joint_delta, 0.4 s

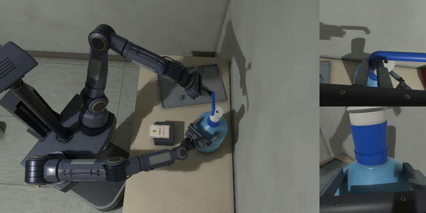R joints -30 95 21 33 67 24 65, 602 402 235, 27 94 -20, 96 -28 0, 110. L joints 61 7 48 95 -43 27 -147, 547 451 451, 74 25 -63, 42 -90 14, 14. Torso joints 587. Base. Camera 667 -158 1565, -23 36 -90, 86 51 -2

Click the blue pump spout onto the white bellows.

R499500498500499500504500 L407565447527182411662486 B500500500
